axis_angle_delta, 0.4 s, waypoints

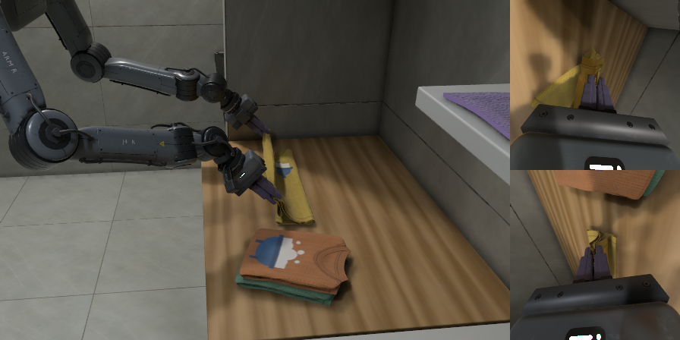R 613 -162 881, 72 1 -69, -69 0 -72, 7. L 639 226 888, 72 0 -70, 70 0 72, 6. Base. Camera 449 -1208 1484, 10 89 -45, 99 -11 0

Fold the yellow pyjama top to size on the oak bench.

right position: -2.5 0.0 -2.3; rotation: -0.09 -1.00 0.01 3.4; gripper: 0.8
left position: -2.7 0.1 -2.4; rotation: 0.04 -1.00 -0.01 3.3; gripper: 0.5
base: 0.0 0.0 0.0
